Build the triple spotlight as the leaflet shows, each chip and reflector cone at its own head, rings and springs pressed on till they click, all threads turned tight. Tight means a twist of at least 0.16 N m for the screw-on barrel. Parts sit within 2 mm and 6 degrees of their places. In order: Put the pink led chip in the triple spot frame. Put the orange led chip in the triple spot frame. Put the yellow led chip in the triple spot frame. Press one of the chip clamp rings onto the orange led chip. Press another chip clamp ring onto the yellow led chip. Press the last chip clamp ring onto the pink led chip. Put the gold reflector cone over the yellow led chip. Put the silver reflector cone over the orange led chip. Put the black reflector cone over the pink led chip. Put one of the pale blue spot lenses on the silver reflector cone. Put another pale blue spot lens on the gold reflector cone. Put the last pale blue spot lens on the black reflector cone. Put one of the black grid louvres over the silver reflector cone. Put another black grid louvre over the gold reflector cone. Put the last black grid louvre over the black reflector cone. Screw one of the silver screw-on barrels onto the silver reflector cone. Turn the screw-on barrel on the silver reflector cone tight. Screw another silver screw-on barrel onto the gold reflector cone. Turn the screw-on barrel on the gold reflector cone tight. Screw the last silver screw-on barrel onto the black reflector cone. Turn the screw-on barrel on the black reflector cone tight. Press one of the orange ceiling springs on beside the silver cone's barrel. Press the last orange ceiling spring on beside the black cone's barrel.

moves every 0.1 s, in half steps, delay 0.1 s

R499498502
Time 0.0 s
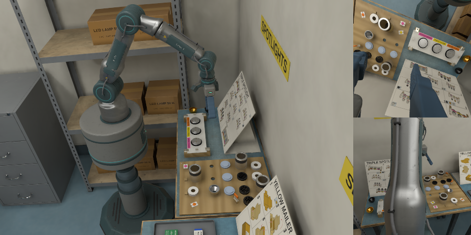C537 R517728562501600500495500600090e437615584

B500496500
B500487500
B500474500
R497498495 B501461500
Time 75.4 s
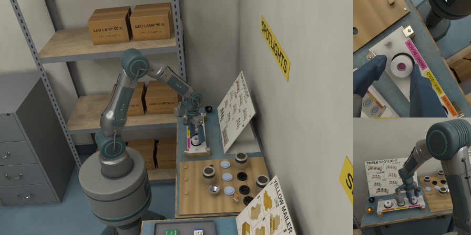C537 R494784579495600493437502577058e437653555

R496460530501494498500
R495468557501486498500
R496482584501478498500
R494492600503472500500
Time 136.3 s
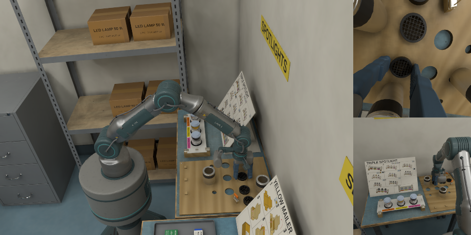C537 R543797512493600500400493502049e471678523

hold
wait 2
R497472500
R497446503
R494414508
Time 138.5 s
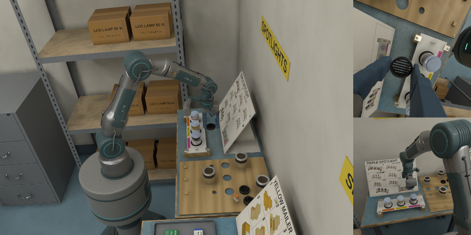C537 R511768581493600499400493500049e441654551

R450498604
R450498604
R451498602
R452500598
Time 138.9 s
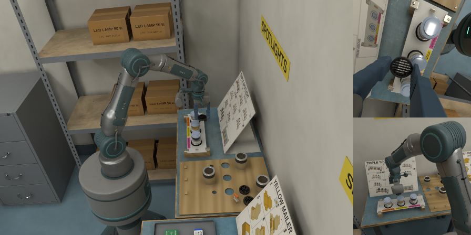C537 R501769603493600499400493499049e437654560

R457502589
R466506568
R478508544
R489506520
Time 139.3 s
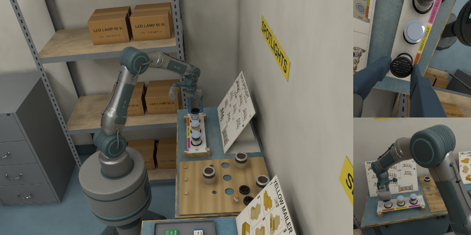C537 R493770620493600499400493499049e435656568

hold
hold
hold
hold
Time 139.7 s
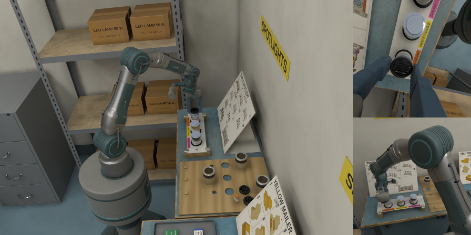C537 R492771621493600500400493499049e435657569

hold
hold
R498498496
hold
R498496496
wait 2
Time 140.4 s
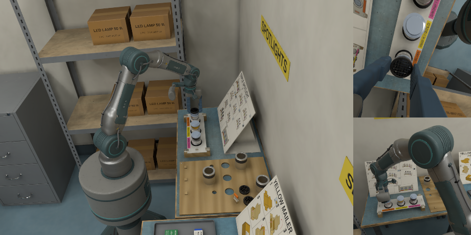C537 R492771621493600500400493499049e435657569

R498500499500498500500
R498504499
R497506500
R497508500
R498508499
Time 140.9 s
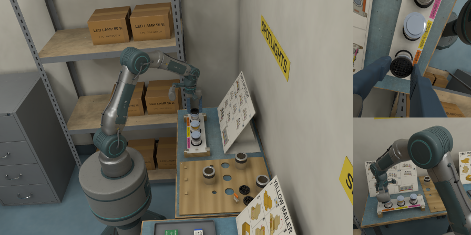C537 R492772621493600500400493498049e435657569

R498508496
R497504497
R497502497500500500510
R498500499500500500508
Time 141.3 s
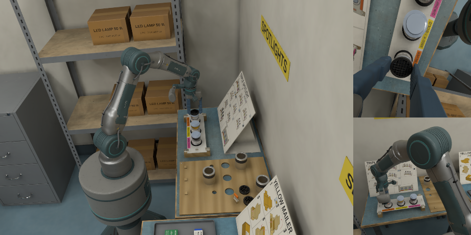C537 R492774621493600500400493498049e436658570

hold
hold
hold
hold
R496480499
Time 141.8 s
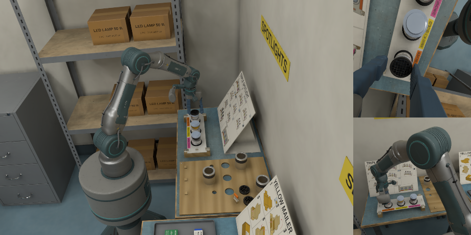C537 R492774621492600500400492498057e436658570

R497464495
R504458475500498500500
R514466450500496500503
R527478422500492500500
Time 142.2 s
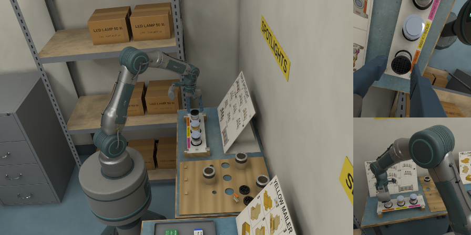C537 R492769620493600500400493498057e434656568

R535486402500490500500
R538492395500488500500
R540496393500488500500
R540498393500486500500
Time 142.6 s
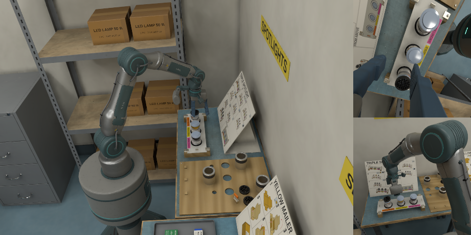C537 R499766601492600500401492491060e434653559

R540498393498486499500
R538498392498484499500
R538498392498484499500
R540498393498482499500
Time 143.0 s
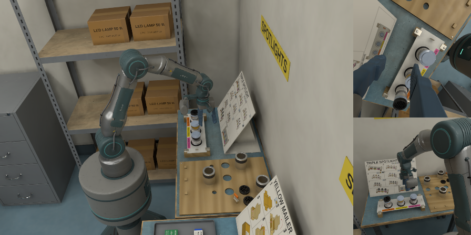C537 R508766580493600499402493481060e437652551

R540496393498482499500
R540496393498482499500
R540498393498482499500
R541500394498482499500
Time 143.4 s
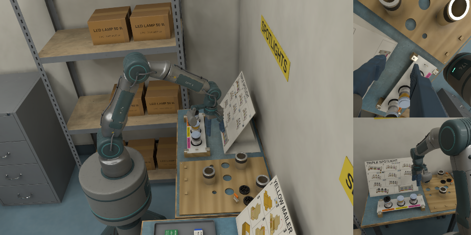C537 R516766557493600499405493468060e441653543

R541498394498482499500
R540498393498482499500
R540498393498482499500
R540498393498484499500
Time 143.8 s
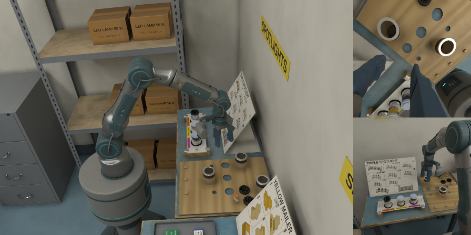C537 R525766535493600498410493456060e446656535

R541498394498484499500
R540498396498484499500
R540500396498486499500
R540504396498488499500
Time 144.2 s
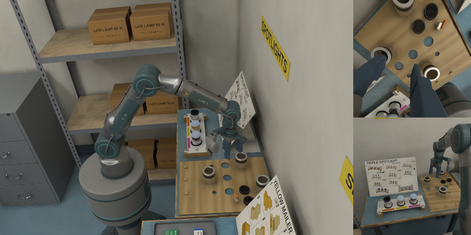C537 R534766513494600497416493446060e453660526

R537512399498488499500
R532530413498490499500
R525548430498492499500
R514552460
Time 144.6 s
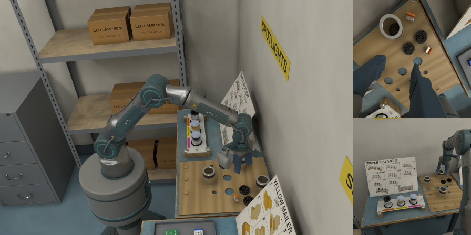C537 R542769493494600497421493439060e460668517

R505542484
R500522500
hold
hold
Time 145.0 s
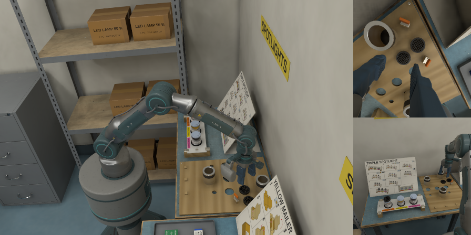C537 R544778487494600496423493437060e465673513

hold
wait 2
R498496506
hold
hold
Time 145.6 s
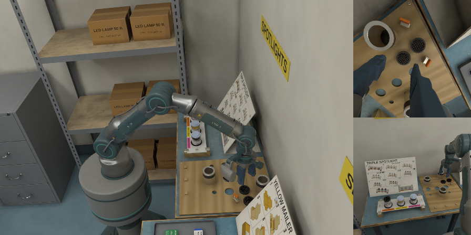C537 R544778487494600496422493437060e465673513

hold
R497510497500496500500
R497522495500492500500
R497536495500488500500
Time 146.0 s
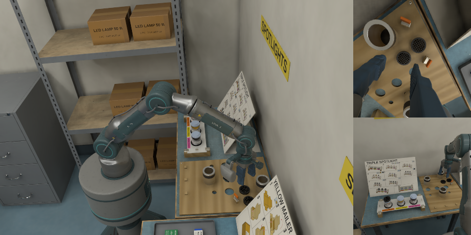C537 R544780487494600496424493436060e465673513

R498542499500488500500
R497550500500492500500
R497548503498496499500
R496542502
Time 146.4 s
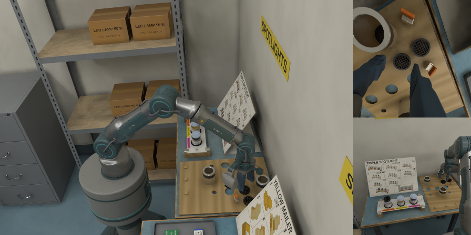C537 R544789486494600496428493431060e468677512

R497534503
R500524503
R500514503
R500504503
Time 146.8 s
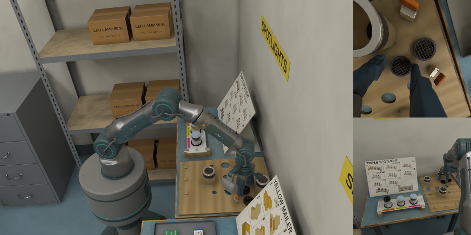C537 R544796487495600495428493431060e470680512

hold
R499496502500500500484
hold
hold
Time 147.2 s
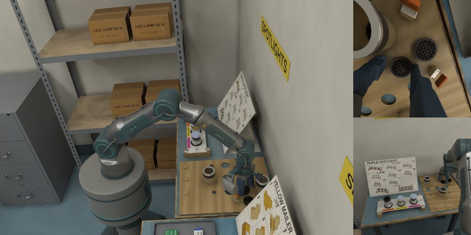C537 R544797487495600495428493431052e471680512

hold
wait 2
R497474503
R497446503
R495416509
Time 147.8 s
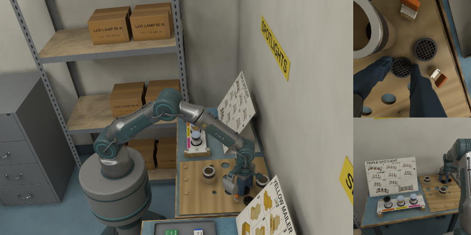C537 R544796487495600495428493431047e470680512

R491402518
R481400536
R473410556
R463438578500498500500
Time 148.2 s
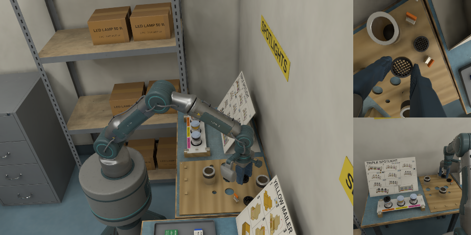C537 R542777490495600495428493431047e463671515

R455464595
R449484602
R450492604
R450498604
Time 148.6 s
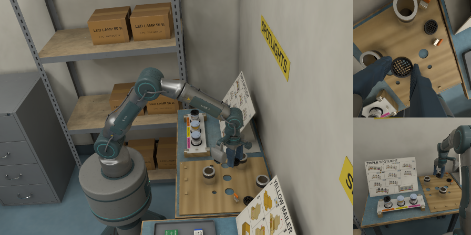C537 R534768508496600494429493430047e453661525

R450500604
R449498602502498501500
R449498602
R449498602
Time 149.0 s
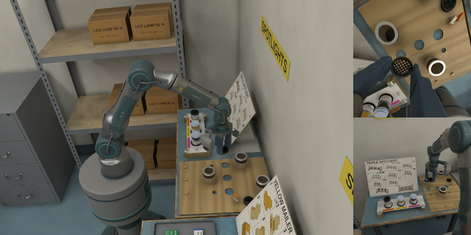C537 R524768530496600494429493430047e445655534

R450498604
R450496604
R450498604502498501500
R450498604
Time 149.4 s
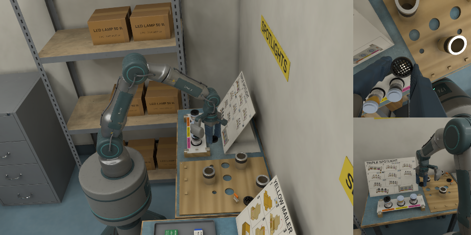C537 R514768551496600494430493429047e438652541

R450498604
R450498601
R450498601
R454500596
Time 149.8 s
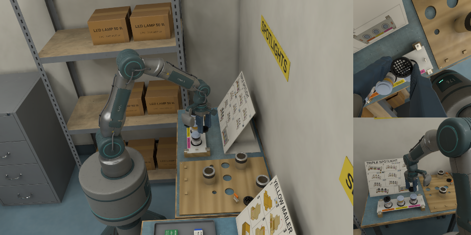C537 R504768572495600494430493429047e433650549

R457502589
R467508566
R478510544
R488506521502500501500
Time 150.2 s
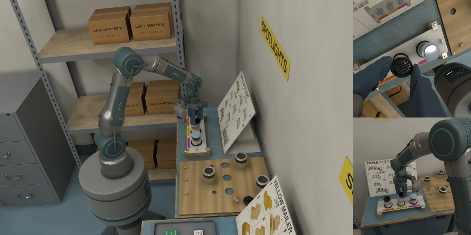C537 R495769591495600494430493429047e431650555

hold
R498498499
hold
hold
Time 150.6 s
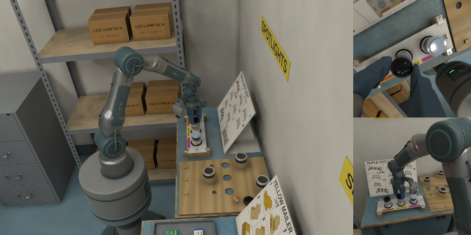C537 R494770593495600495430493429047e431651557

hold
R498498496
R499498494
hold
hold
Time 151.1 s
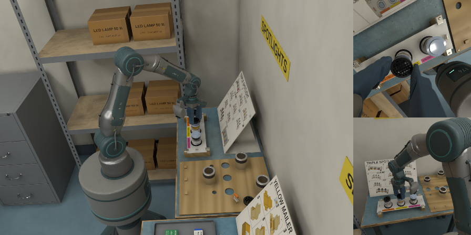C537 R494771593495600495430493429047e431651557

hold
R498500499
R498504499
R498506499
R498508499
R498508499
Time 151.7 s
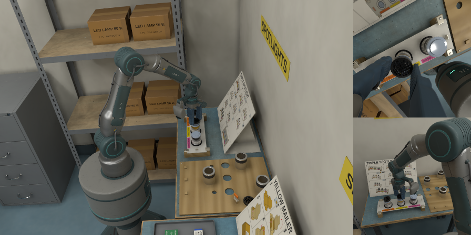C537 R494772593495600495430493429047e432651557

R500508497
R498506496
R495504496500500500510
R497500497
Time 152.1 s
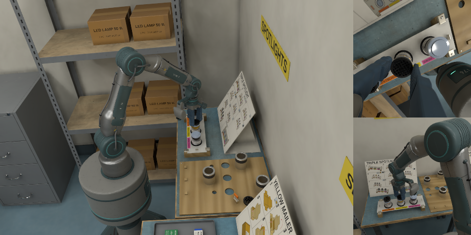C537 R494774593495600495430492429047e433652557

hold
hold
hold
hold
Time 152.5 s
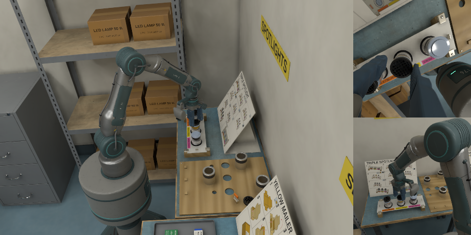C537 R494774593495600495430492429058e433652558

R497480497
R498462493
R506458474501504498500
R518468453500510500503
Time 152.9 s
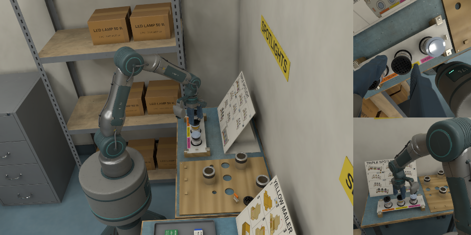C537 R494770592495600495430493429058e431651556

R532480425500518500500
R540488409500524500500
R543494399500530500500
R544496400500532500500
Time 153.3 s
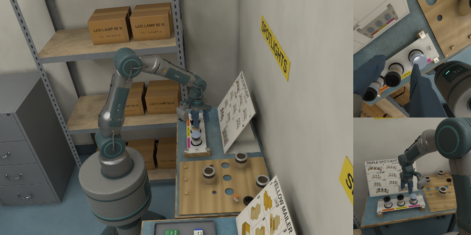C537 R501766576494600496421493439061e431649550

R546498398498536499500
R546498398498538499500
R543498399497542500500
R543498399497544500500
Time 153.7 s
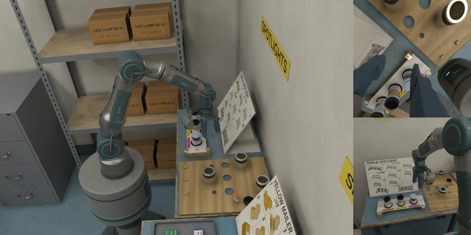C537 R511766556493600498408493462061e436651543

R546498398498544499500
R546498398498544499500
R544498400498546499500
R544500400498546499500
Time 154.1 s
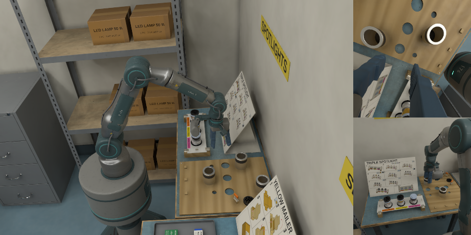C537 R520766534492600500401492493061e442653535

R544498400498544499500
R544498400497544500500
R546498401497542500500
R546500401498540499500
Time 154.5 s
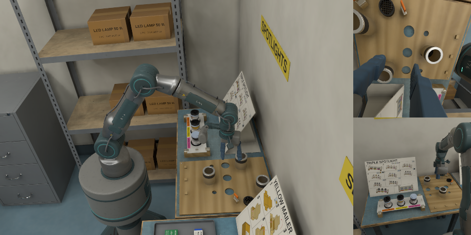C537 R530766513492600503404492525061e450658526

R544498400497538497500
R544500400497538497500
R544514404498534499500
R540532412498530499500
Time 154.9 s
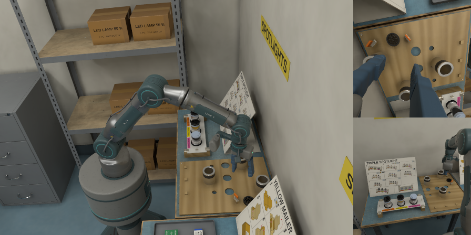C537 R540766492494600504414493551061e458666516

R532554431498526499500
R521568455498520499500
R509564479498512499500
R502546494
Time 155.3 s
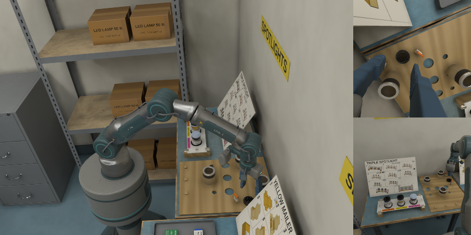C537 R546779479494600505424492565061e466677507

R499520502
hold
hold
hold
hold
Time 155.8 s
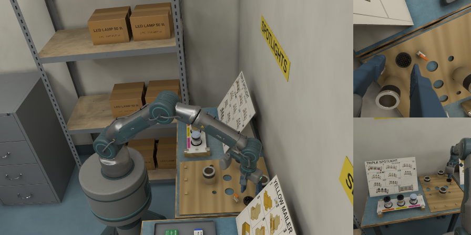C537 R546783479495600505425493565061e468679506

hold
R496498505
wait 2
R499496502
hold
R499500502
R497510503
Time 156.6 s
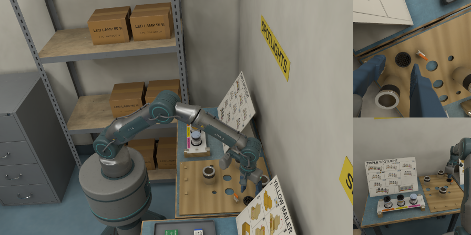C537 R546783479495600505425493565061e468679506

R497522503
R495536503
R496542502
R497540500
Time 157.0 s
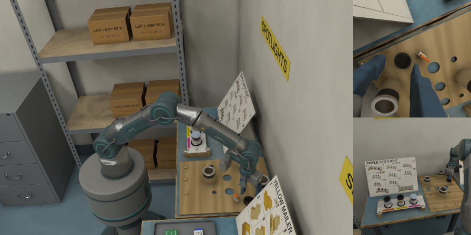C537 R546788479495600505425493565061e469681506

R499536502
R499526502
R499514502
R500504500
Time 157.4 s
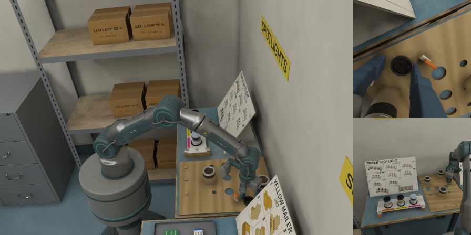C537 R546796479495600505425493565061e472684505

hold
hold
R497496500500500500483
hold
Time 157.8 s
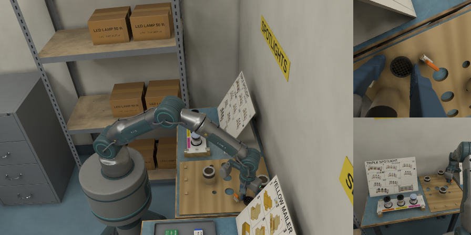C537 R546797479495600505425493565061e472685505

hold
R497498503
hold
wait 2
R499476502
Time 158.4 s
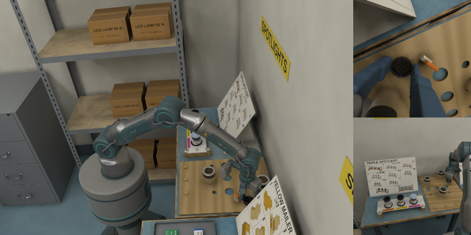C537 R546797479495600505425493565048e472685505

R497450503
R497420507
R490406515
R482400532500498500500
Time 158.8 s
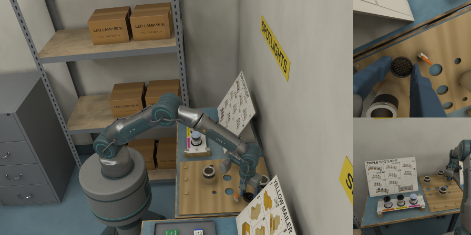C537 R546788479495600505425493565048e469681506

R471410549
R461434571
R453460588
R448482594500498503500
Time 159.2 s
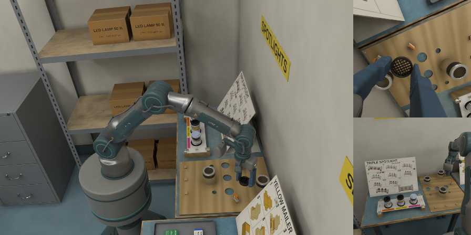C537 R541771489495600504424494565048e460669513

R446492596
R445496597502498501500
R447496598
R447496598500498500500
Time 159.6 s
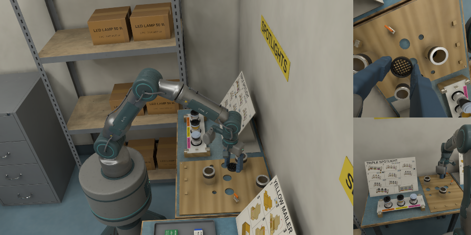C537 R530769508494600504423493564048e451660522

R447498598
R445498597502498501500
R446496596
R446496596502498501500
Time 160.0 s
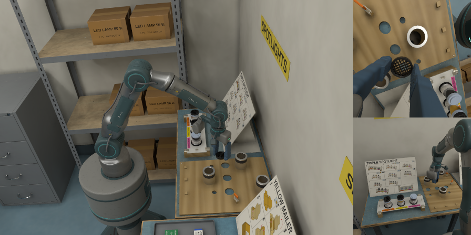C537 R519769529495600503423494563048e443654531

R446498596
R446498596502498501500
R446498596
R446498596502498501500
